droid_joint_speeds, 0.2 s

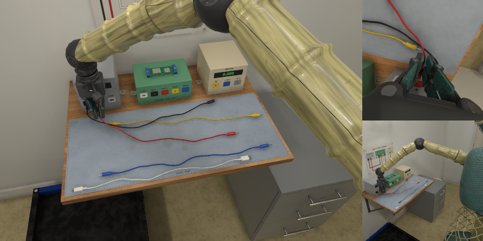R joints 109 13 26 63 -36 -55 53, 953 -207 58, 0 0 -100, 55 84 0, 10. Torso joints 678. Camera 289 66 755, 46 -48 -75, -71 -70 1

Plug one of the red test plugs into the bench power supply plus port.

[-0.04, 0.00, 0.01, -0.10, 0.02, -0.05, -0.05, 1.00, 0.000]
